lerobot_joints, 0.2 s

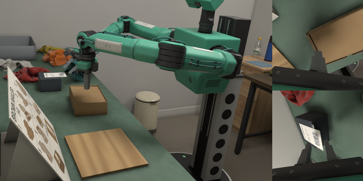R joints 103 56 -112 105 -125 37 -28, 721 -268 922, 73 24 -64, -65 -3 -76, 34. L joints 102 23 -99 76 102 -89 17, 683 107 957, 0 -1 -100, -58 -81 1, 0. Torso joints 532. Base. Camera 900 1267 1395, -34 -87 -35, -94 33 8
{"right_j1.pos": 103.0, "right_j2.pos": 55.6, "right_j3.pos": -112.3, "right_j4.pos": 105.1, "right_j5.pos": -124.8, "right_j6.pos": 37.0, "right_j7.pos": -27.6, "right_grip.pos": 31, "left_j1.pos": 102.5, "left_j2.pos": 23.2, "left_j3.pos": -98.8, "left_j4.pos": 76.4, "left_j5.pos": 102.3, "left_j6.pos": -88.8, "left_j7.pos": 16.7, "left_grip.pos": 0, "t1.pos": 531.9, "forward.pos": 0.0, "left.pos": 0.0, "turn_left.pos": 0.0}

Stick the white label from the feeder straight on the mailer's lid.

{"right_j1.pos": 101.5, "right_j2.pos": 52.7, "right_j3.pos": -113.3, "right_j4.pos": 101.6, "right_j5.pos": -126.6, "right_j6.pos": 35.2, "right_j7.pos": -25.5, "right_grip.pos": 22, "left_j1.pos": 102.5, "left_j2.pos": 23.3, "left_j3.pos": -98.8, "left_j4.pos": 76.6, "left_j5.pos": 102.3, "left_j6.pos": -88.7, "left_j7.pos": 16.8, "left_grip.pos": 0, "t1.pos": 531.5, "forward.pos": 0.1, "left.pos": 0.0, "turn_left.pos": 0.0}
